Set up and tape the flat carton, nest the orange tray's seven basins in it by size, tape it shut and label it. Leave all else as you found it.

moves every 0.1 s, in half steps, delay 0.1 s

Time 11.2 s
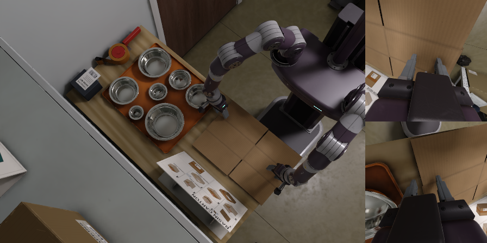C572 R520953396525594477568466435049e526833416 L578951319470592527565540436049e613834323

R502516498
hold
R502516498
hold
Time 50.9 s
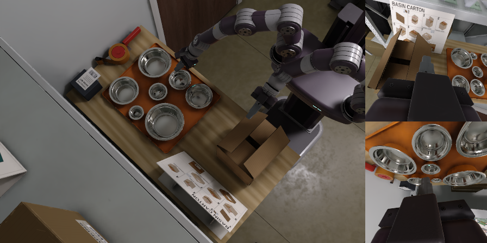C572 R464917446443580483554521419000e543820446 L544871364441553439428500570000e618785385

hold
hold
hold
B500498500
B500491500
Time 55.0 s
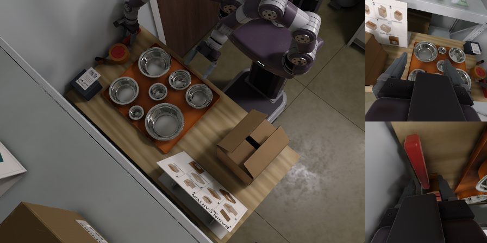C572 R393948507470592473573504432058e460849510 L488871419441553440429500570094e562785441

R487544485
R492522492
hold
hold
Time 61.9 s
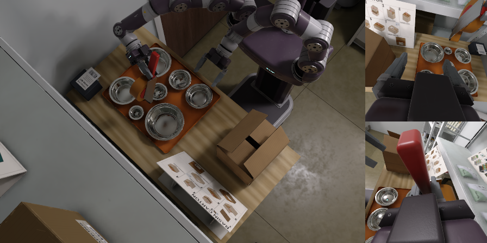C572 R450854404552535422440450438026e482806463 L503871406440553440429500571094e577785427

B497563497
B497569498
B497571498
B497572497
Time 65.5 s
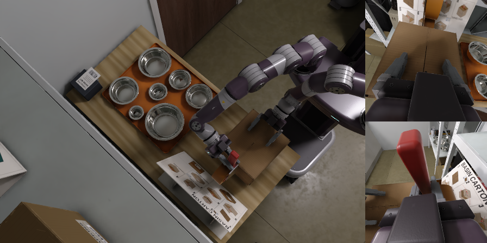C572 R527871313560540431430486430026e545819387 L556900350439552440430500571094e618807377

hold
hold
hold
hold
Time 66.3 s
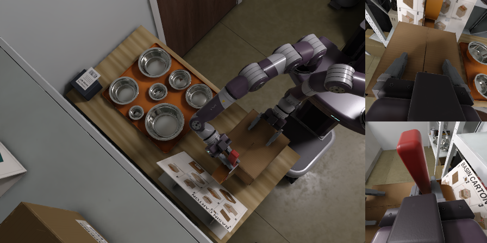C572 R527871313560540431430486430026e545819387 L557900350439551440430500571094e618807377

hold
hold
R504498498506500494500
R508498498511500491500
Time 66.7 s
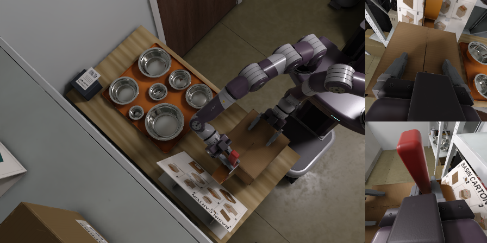C572 R527871313561541432429488430026e545820386 L556900350439551440430500571094e618807377

R518498507509500490500
R525496519
R523478519
R517458513
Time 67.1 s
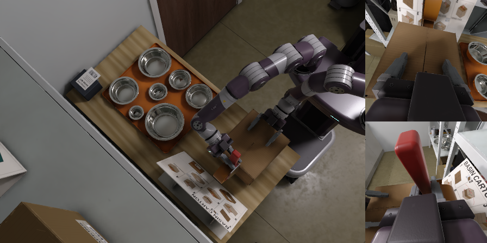C572 R530870314561540431429489431027e546816387 L556900350439551440430500571094e618807377

R512446507508498492500
R512448509506498494500
R523460519496498502500
R540476536485500511500
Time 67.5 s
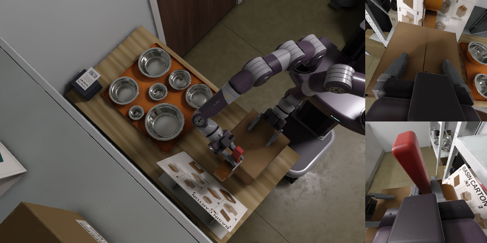C572 R531861316560541431429486431027e549808389 L556900350439551440430500571094e618807377

R549484547481500519500
R553488549481498521500
R553492547481498521500
R553498549481498521500
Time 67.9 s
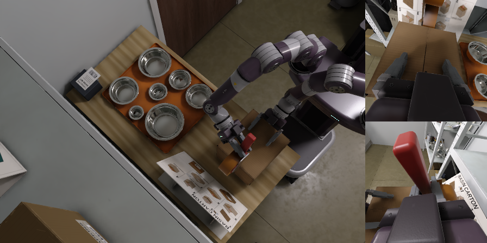C572 R540859325552537423434460437027e557795397 L557900350439551440430500571094e618807377

R553504551479498521500
R555512551479498521500
R555518549483498519500
R553520547487498515500
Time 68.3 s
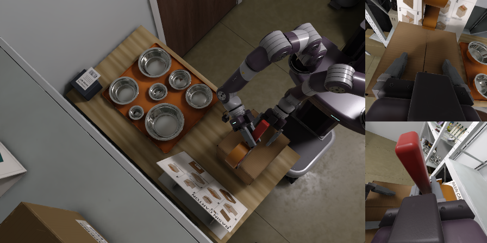C572 R550860335545531416445436447027e563790403 L557900350439551440430500571094e618807377

R550518545492498508500
R548516543496498504500
R544512541502498500500
R544508539504498498500
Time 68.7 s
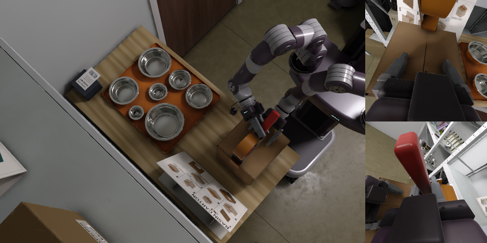C572 R559863344542528414451427453027e566788408 L557900350439551440430500571094e618807377

R546506541
R546504539 L504510498
R533504526 L506492500
R516504509506498492500 L510474497
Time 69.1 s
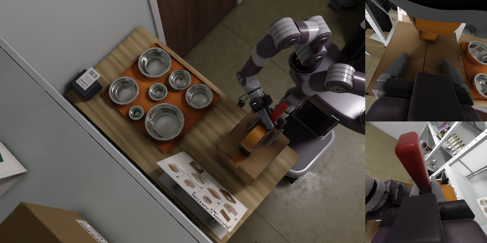C572 R567863352542528414452426453027e570786412 L558900351439552440430500571094e619807377

L533470482502508498500
L562482465500518500500
R504504496 L571490450500526500500
L563494443500530500500
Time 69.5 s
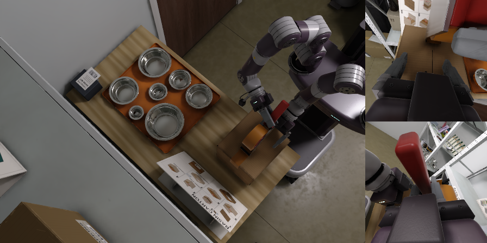C572 R568863352543528414452426453027e570786412 L567895345433553448439500579094e626799370

L553496443500534500500
L543498444500536500500
L529498446502536500500
L511498445502536500500
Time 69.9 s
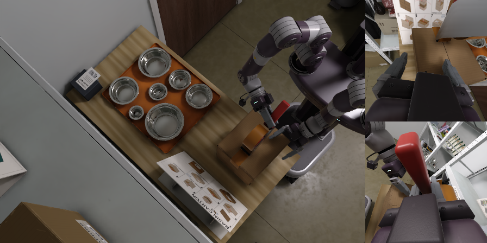C572 R568863352543528414452426452027e570786412 L576895333422553467460500592094e633797354

L475498443500538500500
L439498440500538500500
L421498441500536500500
L419498441500536500500
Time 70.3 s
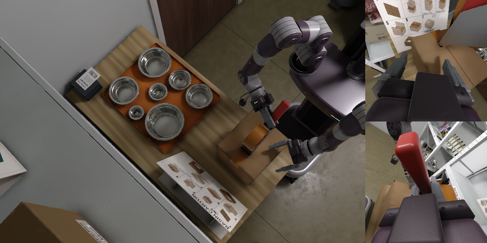C572 R568863352542528414452426452027e570785412 L566895321416553488486500599094e634799337

L419498439500538500500
L425498442500536500500
L454498461500522500500
L483498487
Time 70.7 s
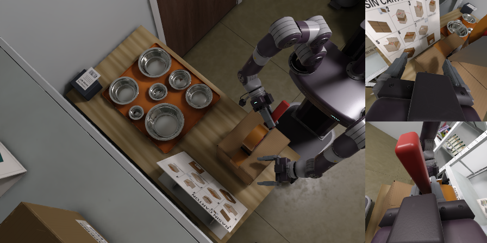C572 R567863351543528414452426452027e570786412 L552895309416553508509499600094e629804325

hold
hold
hold
hold
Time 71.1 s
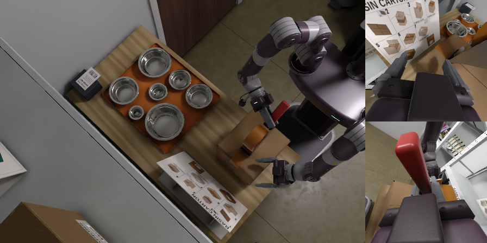C572 R568863352543528414452426453027e570786412 L552895309416553508509500600094e628804325

L502500502
hold
L500498502
L500498502
hold
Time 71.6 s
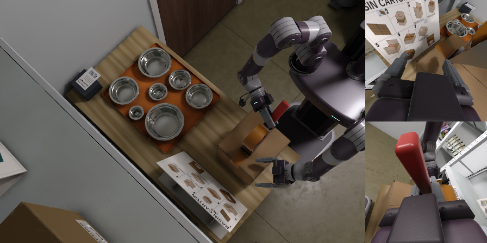C572 R568863352543528414452426453027e570786412 L552895309416553508509500600094e628804325

hold
B496500500
B483499500
B467499500
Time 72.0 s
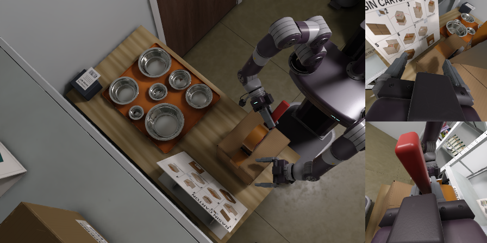C572 R568864352543528414452426453027e571786414 L552895310416553508509499600094e630804327

B455498500
L511490511498500502500 B449498500
B452498500
B463499500
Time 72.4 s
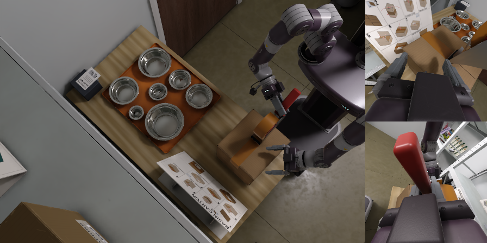C572 R584863369543528414451427452027e585786428 L568894327415553508509501600094e644804341

B480499500
hold
hold
hold
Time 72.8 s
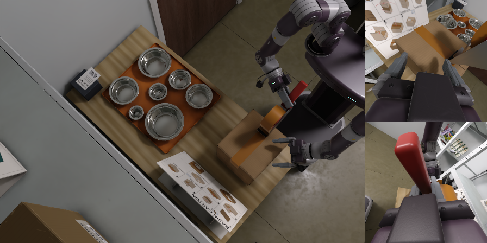C572 R586864371543528414452426452027e588786432 L570895329416553508509500600094e647805345

hold
hold
hold
hold
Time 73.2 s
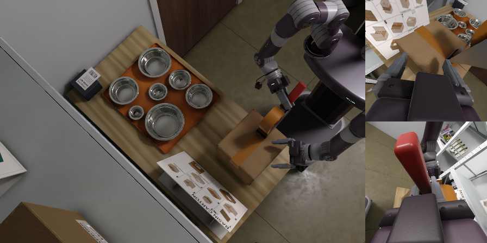C572 R586864371543528414452427452027e588786432 L570894329415553508509500600094e647804345

hold
hold
hold
R509500511502500498500 L487506515500500500460
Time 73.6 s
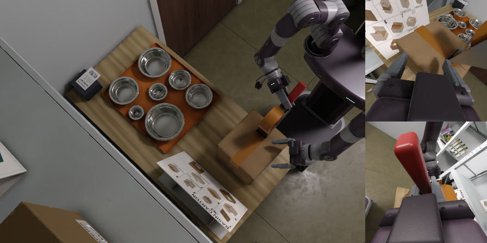C572 R586864371543528414452427452027e588786432 L570895329415553508509500600094e647804345

R517504521504502494500 L474516527500502500460
R524504527 L477522525500502500460
R530504530 L491522516500500500460
R532502528 L500522508500500500461
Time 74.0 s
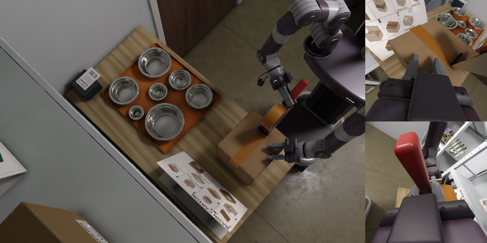C572 R590864376542527413451426453027e590785434 L566899333416553509510500599013e643808346

R532502528 L506522502
R533500526 L506516500
R531500526504498494500
R529504526500498500500
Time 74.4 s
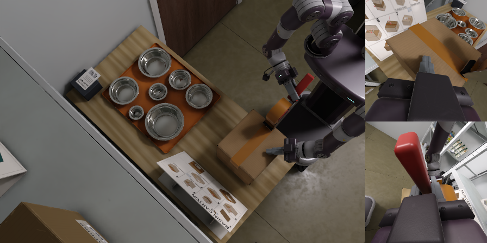C572 R596864381542528414451427453027e592783437 L566900333415552509510500599000e642810346

R525510523494500506500
R523512519491500510500
R519512515489498511500
R514518509494498508500
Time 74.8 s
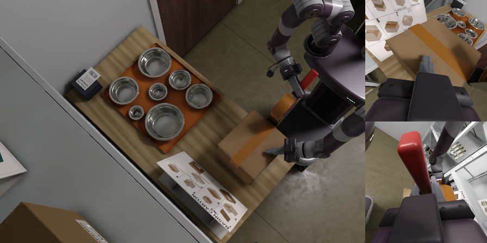C572 R600866386541526412455422456027e591785440 L566900333415551509510500599000e642810346

R504522502
R492516492
R485508485
R487510485
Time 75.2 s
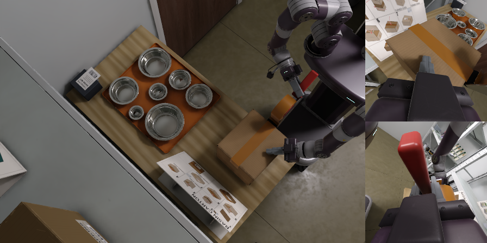C572 R600870385542526413455423455027e588788438 L566900334415551508510500599000e642810346

R489520489
R492528492
R492532494
R494534496
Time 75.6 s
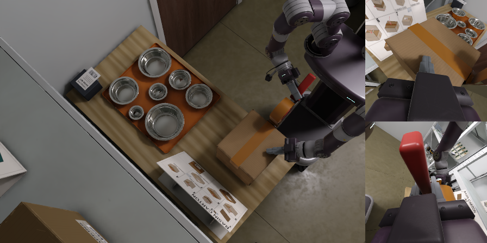C572 R599876384542526413454423455027e583794437 L566900334415551508510500599000e642810346

R494530496498502504500
R487508487504502498500
R477484477511500491500
R474472472515500485500
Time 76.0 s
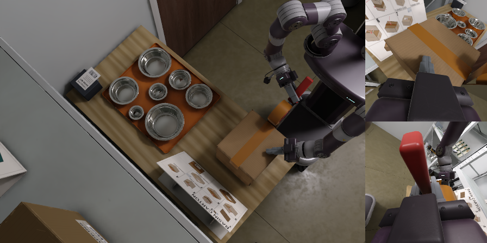C572 R597879382543529415450429451027e581795435 L566900334415551508510500599000e642810346

R474470472515502485500
R472472472515502485500
R470476470513500485500
R468478468513500483500
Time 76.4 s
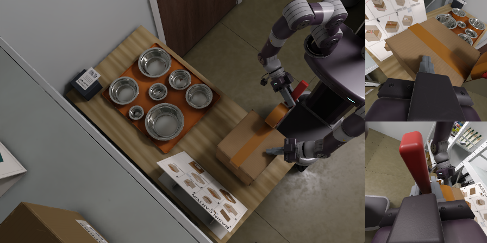C572 R591874377548535420441445441027e584789431 L566900333415551508510500599000e642810346

R472480470513502485500
R492480492
R515480515498502502500
R532480530
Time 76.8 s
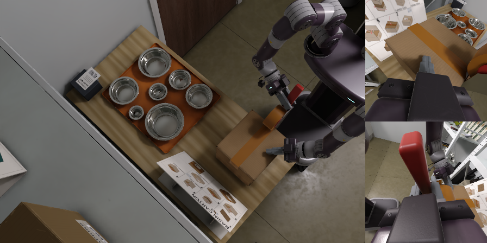C572 R590870376550536421437453438027e586786431 L565900333415551509510500599000e642810346

R536480532
R525486521
hold
hold
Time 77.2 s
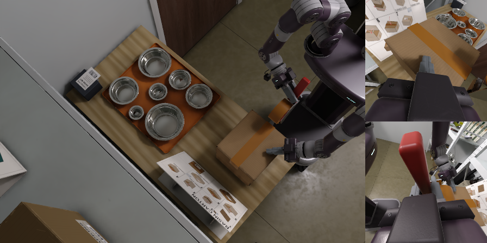C572 R595867380550536421437453438027e590783434 L566900334415551509510500599000e642810346

hold
hold
hold
R500498502
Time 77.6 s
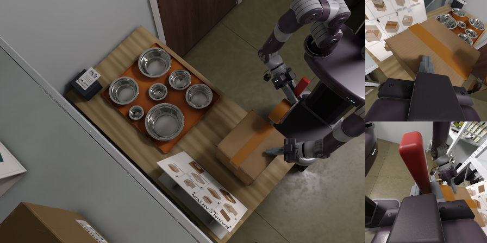C572 R595867380550536421437453438027e590783434 L566900333415551509510500599000e642810346

hold
hold
hold
R480508533501492514500 L514496501
R462518570502484528500 L524480501500500496500
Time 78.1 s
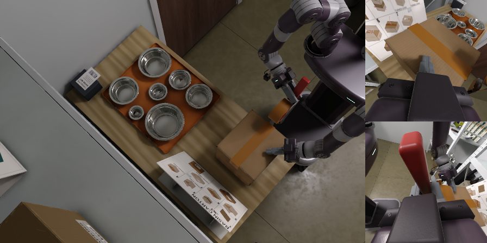C572 R594868381551536422438453438027e589783436 L566900333415552509510500599000e643809346

R453524589504480534500 L524470497494504504500
R455524592504478536500 L528472496487508509500
R457524590504478536500 L535486488483512513500
R455524588504478536500 L537498484481516517500
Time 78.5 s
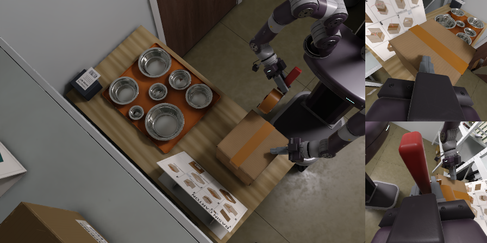C572 R584873399550551430459443429027e587783444 L571895333414549509513506599000e648806345

R453526587506478536500 L537502480479518521500
R451528579506478536500 L537504480477518521500
R449542547506478536500 L537506482477518521500
R447558509504478536500 L537506482477520523500
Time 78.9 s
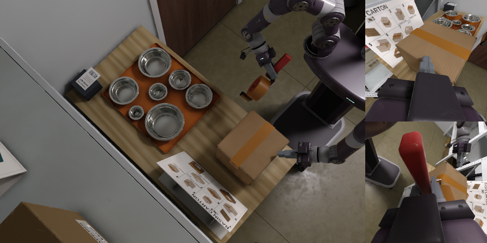C572 R573879416545566440485439422027e584785449 L579896328409539513524524594000e652811338

R447566489504478536500 L537506480477520523500
R445566485506480538500 L537506480477518523500
R445566485506480538500 L539506484477518521500
R447564487504480538500 L539506486479518521500
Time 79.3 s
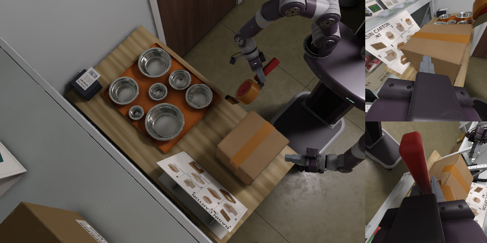C572 R561892414537578449511442419027e577791444 L586898325406527520531544584000e656818331

R447564487504480538500 L533510490479518523500
R443562487504480538500 L526514495477518523500
R443564487504480538500 L520520501477520521500
R443562487504480536500 L516520503477518521500
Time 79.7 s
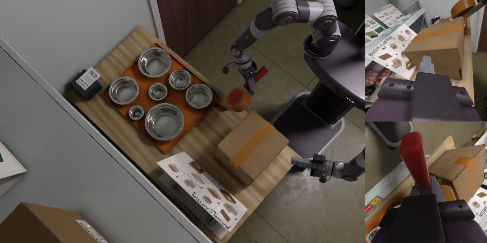C572 R549906411523587457537451421027e572798440 L592900323406517529533562571000e659827325

R441562481504480536500 L516522505477518521500
R437562476504480538500 L518522507477518523500
R437560472504480538500 L516522507477518521500
R436560468504480538500 L518522507477518521500
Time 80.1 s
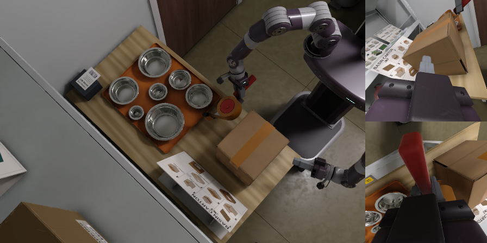C572 R537920407507593463558466426027e567809434 L595905324409509540531578555000e661837321

R436558468502480538500 L518522507477518521500
R434558468502480538500 L518522507477518521500
R434558466504480538500 L516522507477518521500
R436556466502480536500 L516524505477518521500
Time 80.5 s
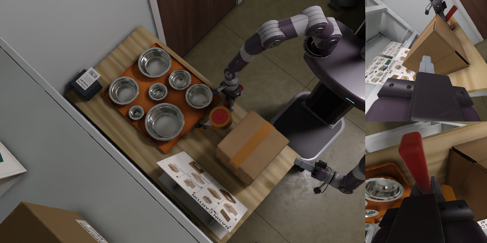C572 R523934400489594466575485435027e564822428 L598910325414503551525590536000e661847319

R444552467500484528500 L518524507477518523500
R454548469499492518500 L518522507477518523500
R464546470499496510500 L518524507477518521500
R470544472 L518524507477518521500
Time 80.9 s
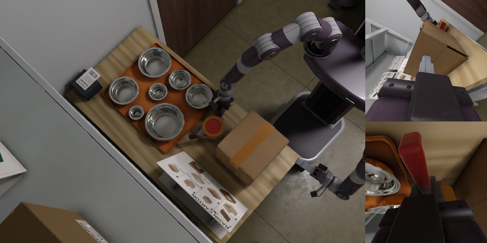C572 R512946393478592467582499442027e561837424 L601915326421500562513598517000e662856318

R481536481 L518524507477518521500
R492528492 L516522507479516519500
R500512500 L512512505487510513500
R504502502498500502500
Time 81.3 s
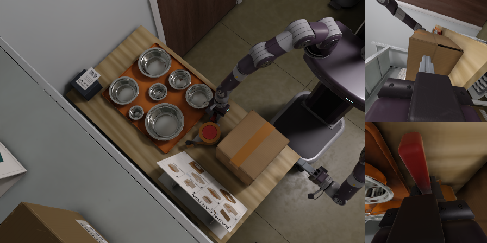C572 R508953389476591467582500443027e560844422 L604921327429500571501600501000e662863318

hold
hold
R502500500500500498519 L502500500500500498540
L502500500500500500540
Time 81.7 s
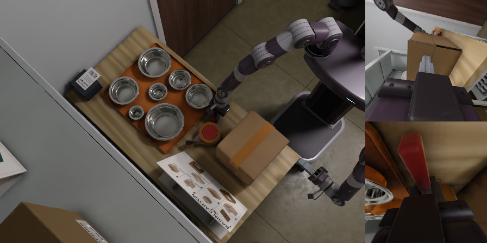C572 R508954389476591467582501443027e560844422 L604921327430499571500600500000e662863318

L502498500500500500529
hold
R504492502 L502498502
R509458511
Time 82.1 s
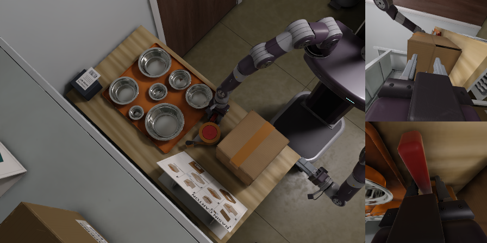C572 R508954389477591467582500443046e560844422 L604921327430500571500600500045e662863318

R515422519498500498500
R521418515494500492500
R528436508491498481500
R532456498486496473500
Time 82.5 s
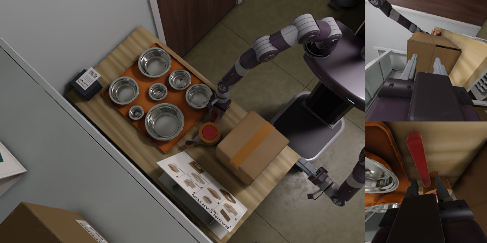C572 R512940392480591465582496443046e561830425 L604921327430500571500600500045e662863318

R532464494484496469500
R535470492482494465500
R532470494482494465500
R535468492482494465500
